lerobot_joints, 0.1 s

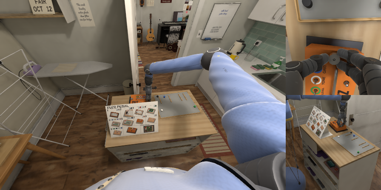R joints 87 28 -113 86 -65 -1 -28, 820 -158 81, 0 0 -100, -100 6 0, 16, tips 0 -21 175, 15 17 177, -15 18 177. Torso joints 872. Base. Camera 138 -17 868, 68 -9 -73, -13 -99 0
{"j1.pos": 87.5, "j2.pos": 27.8, "j3.pos": -113.2, "j4.pos": 85.9, "j5.pos": -65.4, "j6.pos": -1.0, "j7.pos": -27.9, "grip.pos": 11, "thumb_x.pos": 0.0, "thumb_y.pos": -21.0, "thumb_z.pos": 175.1, "index_x.pos": 15.2, "index_y.pos": 17.4, "index_z.pos": 176.8, "middle_x.pos": -15.2, "middle_y.pos": 18.1, "middle_z.pos": 176.9, "t1.pos": 872.3, "forward.pos": 0.0, "left.pos": 0.0, "turn_left.pos": 0.0}

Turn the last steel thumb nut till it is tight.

{"j1.pos": 89.5, "j2.pos": 26.8, "j3.pos": -117.0, "j4.pos": 86.2, "j5.pos": -62.7, "j6.pos": 0.9, "j7.pos": -47.0, "grip.pos": 12, "thumb_x.pos": 0.0, "thumb_y.pos": -20.7, "thumb_z.pos": 174.9, "index_x.pos": 15.2, "index_y.pos": 20.0, "index_z.pos": 177.2, "middle_x.pos": -15.2, "middle_y.pos": 17.6, "middle_z.pos": 176.2, "t1.pos": 872.4, "forward.pos": 0.0, "left.pos": 0.1, "turn_left.pos": 0.0}
